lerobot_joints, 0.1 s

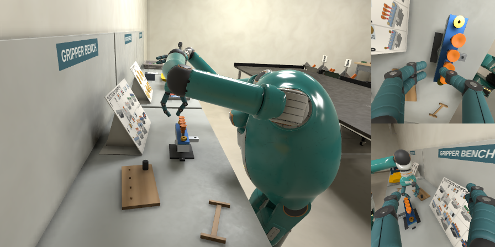R joints 53 59 9 79 -54 85 -140, 523 -285 380, 24 96 -13, 97 -24 4, 126, tips 0 -75 146, 12 74 147, -12 74 147. L joints 108 33 -69 89 -81 98 -77, 442 -16 197, 2 4 -100, -92 -39 -3, 25, tips 0 21 145, 12 -21 146, -12 -21 146. Torso joints 469. Base. Camera 222 1000 536, 15 -93 -35, -98 -18 5
{"right_j1.pos": 53.4, "right_j2.pos": 58.7, "right_j3.pos": 9.5, "right_j4.pos": 78.8, "right_j5.pos": -53.8, "right_j6.pos": 85.1, "right_j7.pos": -139.8, "right_grip.pos": 100, "right_thumb_x.pos": 0.0, "right_thumb_y.pos": -74.9, "right_thumb_z.pos": 145.6, "right_index_x.pos": 11.5, "right_index_y.pos": 73.6, "right_index_z.pos": 146.7, "right_middle_x.pos": -11.5, "right_middle_y.pos": 73.6, "right_middle_z.pos": 146.7, "left_j1.pos": 108.0, "left_j2.pos": 32.9, "left_j3.pos": -69.1, "left_j4.pos": 89.1, "left_j5.pos": -81.5, "left_j6.pos": 98.1, "left_j7.pos": -76.8, "left_grip.pos": 20, "left_thumb_x.pos": 0.0, "left_thumb_y.pos": 21.2, "left_thumb_z.pos": 144.7, "left_index_x.pos": 11.5, "left_index_y.pos": -20.8, "left_index_z.pos": 146.1, "left_middle_x.pos": -11.5, "left_middle_y.pos": -21.1, "left_middle_z.pos": 146.2, "t1.pos": 469.2, "forward.pos": 0.0, "left.pos": 0.0, "turn_left.pos": 0.0}

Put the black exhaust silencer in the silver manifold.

{"right_j1.pos": 53.5, "right_j2.pos": 58.8, "right_j3.pos": 9.5, "right_j4.pos": 78.9, "right_j5.pos": -53.7, "right_j6.pos": 85.1, "right_j7.pos": -139.7, "right_grip.pos": 100, "right_thumb_x.pos": 0.0, "right_thumb_y.pos": -74.9, "right_thumb_z.pos": 145.6, "right_index_x.pos": 11.5, "right_index_y.pos": 73.6, "right_index_z.pos": 146.8, "right_middle_x.pos": -11.5, "right_middle_y.pos": 73.6, "right_middle_z.pos": 146.8, "left_j1.pos": 105.8, "left_j2.pos": 41.1, "left_j3.pos": -69.1, "left_j4.pos": 92.1, "left_j5.pos": -81.0, "left_j6.pos": 97.9, "left_j7.pos": -68.9, "left_grip.pos": 23, "left_thumb_x.pos": 0.0, "left_thumb_y.pos": 23.9, "left_thumb_z.pos": 145.4, "left_index_x.pos": 11.5, "left_index_y.pos": -22.6, "left_index_z.pos": 146.8, "left_middle_x.pos": -11.5, "left_middle_y.pos": -22.8, "left_middle_z.pos": 146.9, "t1.pos": 468.5, "forward.pos": -0.1, "left.pos": -0.1, "turn_left.pos": 0.0}
